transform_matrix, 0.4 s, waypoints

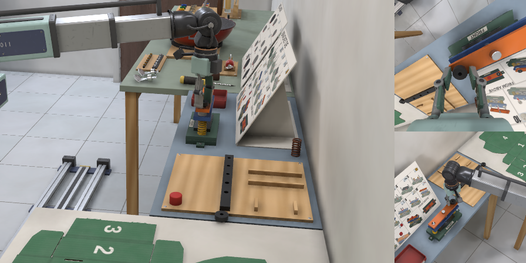R 740 193 932, 0 0 -100, 47 88 0, 39. Camera 813 -1337 1487, -5 92 -39, 100 7 4
matrix: -0.883 0.469 -0.003 0.740 0.469 0.883 -0.001 0.193 0.003 -0.002 -1.000 0.932; gripper: 0.039

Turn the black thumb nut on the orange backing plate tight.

matrix: -0.963 0.268 -0.003 0.739 0.268 0.963 -0.001 0.193 0.003 -0.002 -1.000 0.933; gripper: 0.022
